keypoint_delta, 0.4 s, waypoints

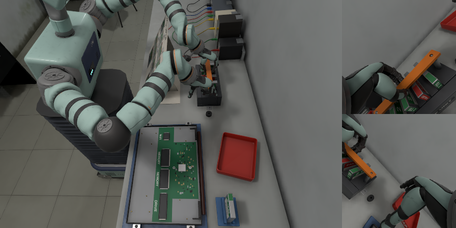R 68 586 498, 0 100 0, 100 0 -3, 61, tips 12 -11 103, 13 89 104, 5 36 63. L 114 638 693, 0 100 0, -100 0 3, 17, tips 13 -23 104, 19 -54 105, 5 -53 106. Base. Camera 743, -8 81 58, 100 9 0

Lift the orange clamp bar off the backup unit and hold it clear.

R500500500495500500504500500t500500500i500501500m501500500 L500481500514500501484500501t501488496i499505499m500507498 B500500500
